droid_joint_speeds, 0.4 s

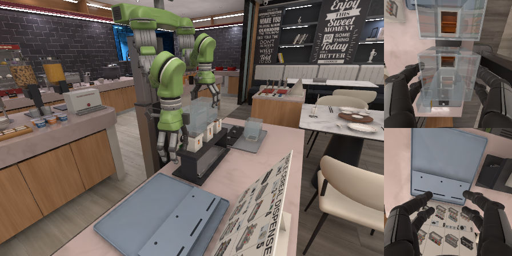R joints 40 45 29 28 135 126 -8, 542 -581 271, 0 0 -100, -24 97 0, 58, tips 19 -37 146, 18 37 147, -18 37 146, -18 -37 147. L joints -48 36 57 13 51 -136 99, 461 -226 341, -1 1 -100, -100 0 1, 90, tips 18 54 147, 18 -52 147, -18 -53 147, -18 53 147. Torso joints 807. Base. Camera 850 -953 559, -50 77 -39, 85 53 -3

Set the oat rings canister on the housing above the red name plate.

[0.00, -0.01, 0.06, -0.05, 0.00, 0.00, 0.00, 0.54, 0.000, 0.000, 0.000, 0.000, 0.000, 0.000, 0.000, 0.000, 0.000, 0.000, 0.000, 0.000, 0.01, -0.03, -0.07, 0.12, 0.02, -0.02, 0.01, 0.40, 0.000, 0.000, 0.000, 0.000, 0.000, 0.000, 0.000, 0.000, 0.000, 0.000, 0.000, 0.000, -0.006, 0.000, 0.000, 0.000]
